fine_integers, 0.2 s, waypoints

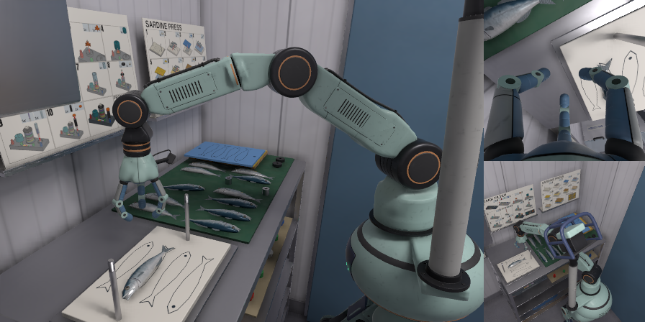R 569 279 990, 0 1 -100, -61 79 1, 52, tips 0 -34 146, 30 17 146, -30 17 147. Base. Camera 123 815 1381, 31 -88 -36, -94 -35 4
56921,27934,98985,-10151,29704,123,5232,0,-3383,14635,2955,1736,14629,-2967,1736,14670,0,0,0

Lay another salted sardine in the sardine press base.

60357,22978,98351,-5755,30893,37,5183,0,-3364,14632,2969,1744,14620,-2999,1703,14692,3,-1,0
